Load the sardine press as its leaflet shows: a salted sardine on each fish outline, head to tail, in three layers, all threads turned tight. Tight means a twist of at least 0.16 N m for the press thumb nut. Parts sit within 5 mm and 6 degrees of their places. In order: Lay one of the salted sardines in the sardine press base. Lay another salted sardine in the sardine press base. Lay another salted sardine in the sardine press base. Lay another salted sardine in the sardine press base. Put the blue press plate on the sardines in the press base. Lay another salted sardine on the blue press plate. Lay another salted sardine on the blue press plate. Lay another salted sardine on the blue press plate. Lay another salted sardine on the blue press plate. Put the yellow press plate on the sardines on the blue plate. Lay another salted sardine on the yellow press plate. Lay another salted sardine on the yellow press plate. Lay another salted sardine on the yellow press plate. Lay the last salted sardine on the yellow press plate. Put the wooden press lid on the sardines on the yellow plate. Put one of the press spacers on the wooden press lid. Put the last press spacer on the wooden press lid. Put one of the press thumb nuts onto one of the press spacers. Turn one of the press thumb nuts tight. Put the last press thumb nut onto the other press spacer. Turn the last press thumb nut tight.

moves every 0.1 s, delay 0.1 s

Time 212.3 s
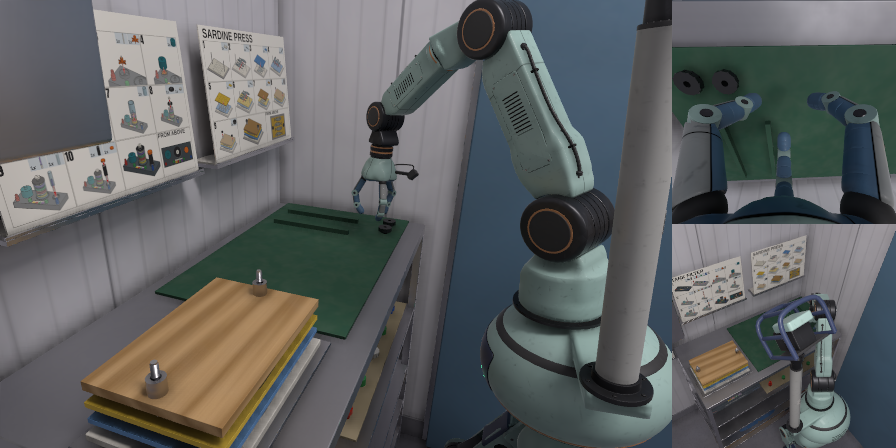C521 R536596525497600497424496435059t500463647i533519646m468519647e576485465

R525514557502498498500
R522513550502497499500
R518511540502497499500
R513508530502498499500
R507504516
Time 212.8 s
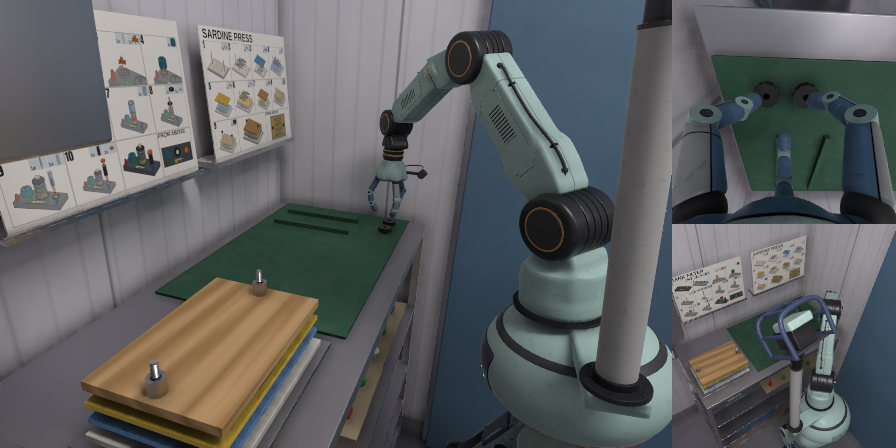C521 R548603553499600499427499432059t500463647i533519646m468519647e577497483

hold
hold
hold
R500511500
R501521500
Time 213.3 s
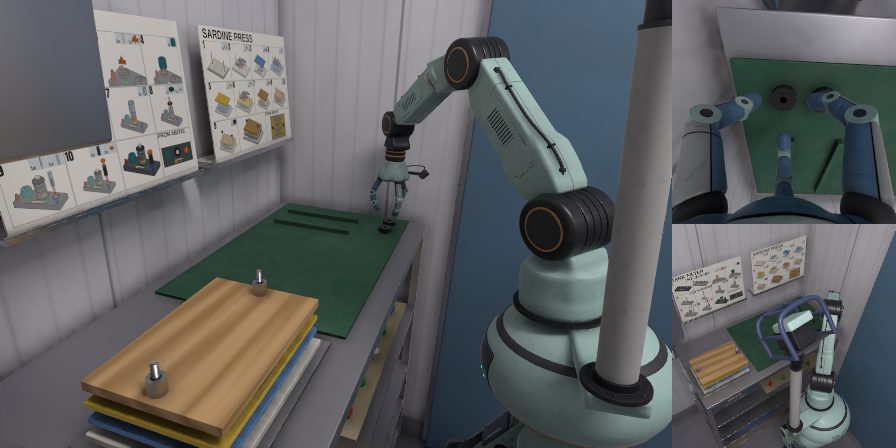C521 R550604557500600500427500431059t500463647i533519646m468519647e577499485

R501523500
R500518500
R500514499
R500510500
hold
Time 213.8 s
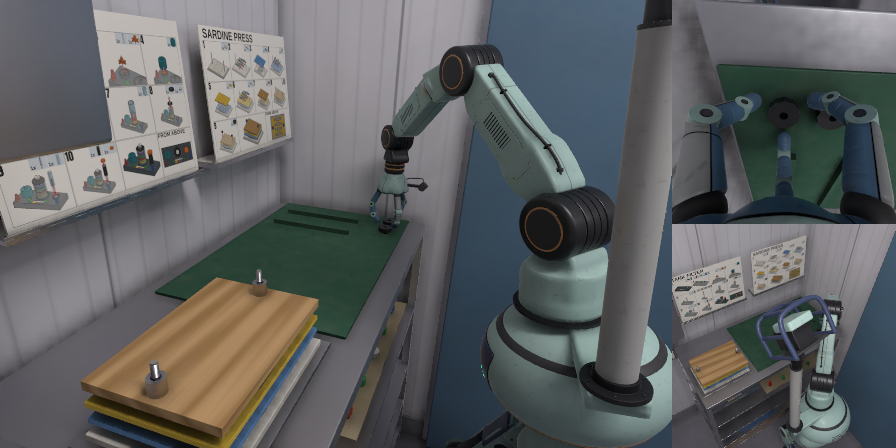C521 R550614557500600500427500431059t500463647i533519646m468519647e576503489

hold
hold
Rt500506500i496497500m505497500
hold
Rt500506500
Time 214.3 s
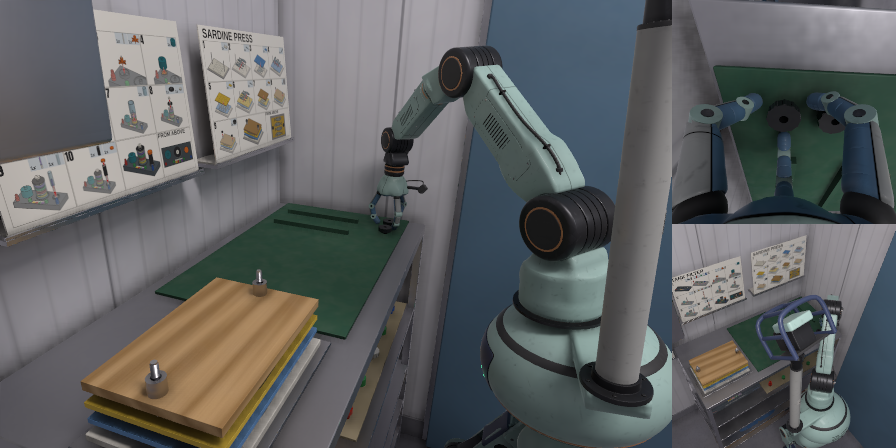C521 R550615557500600500427500431055t500465647i531518646m469518647e576503489

Rt500506500i496498500m505497500
Rt500506500i496498500m505497500
Rt500506500i496498500
Rt500506500i496498500m505497500
Rt500506500i496498500m505497500
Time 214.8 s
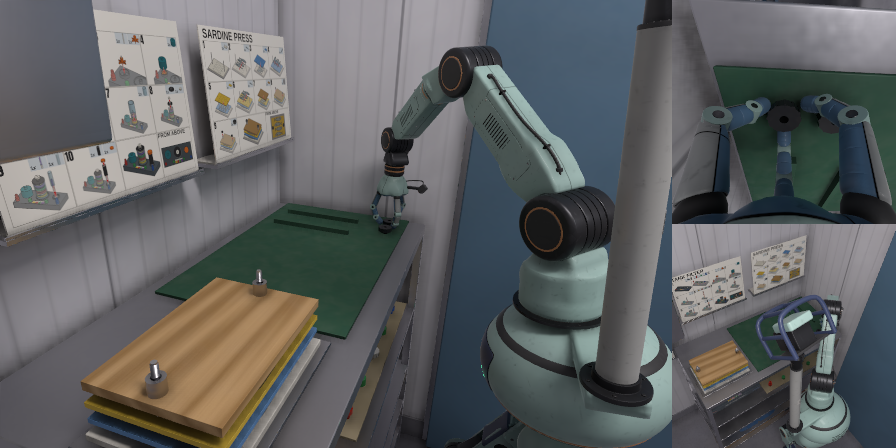C521 R550615557500600500427500431039t500474647i526515646m476514647e576503489

Rt500501500i496498500m502499500
Ri496498500m500500499
Rt500505498i496498499m506496498
Rt500512495i489494495m513492494
Rt500515494i487492493m517490492
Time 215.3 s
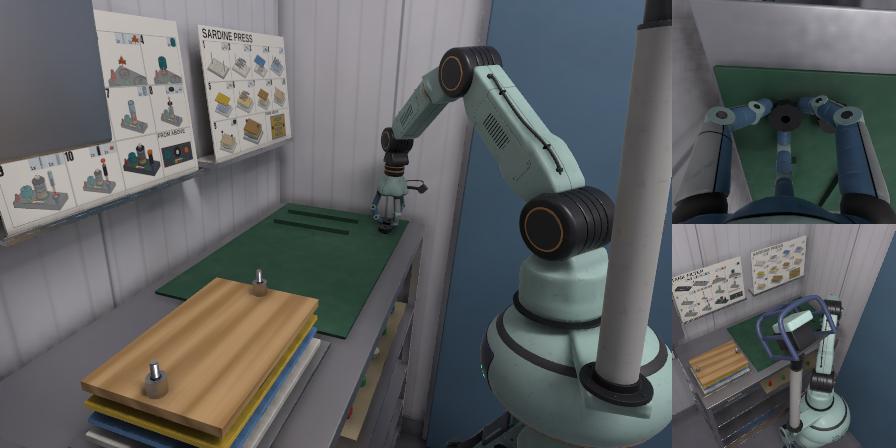C521 R550615557500600500427500431034t500477647i523513647m478513647e576503489

Ri487492494m516491493
Rt500512495
hold
hold
R500486500
R498472497500499500500
